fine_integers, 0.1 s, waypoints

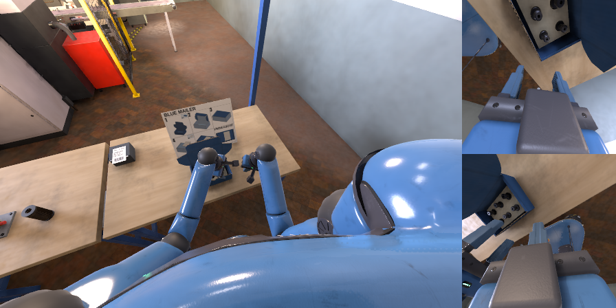R 439 -204 184, 29 16 -94, -37 -89 -27, 0. L 469 -99 170, 17 -29 -94, 82 -49 30, 61. Base. Head -17 56. Camera 98 -21 881, 53 -16 -83, -29 -96 0
43929,-20412,18429,-28311,6057,-3707,0,46940,-9855,17048,24510,13450,162,6088,0,0,0,-2989,9782

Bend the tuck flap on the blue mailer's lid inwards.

49591,-19017,19429,-27444,4809,-3489,0,47234,-8900,20048,24737,11341,142,2808,0,27,-3,-2963,9781
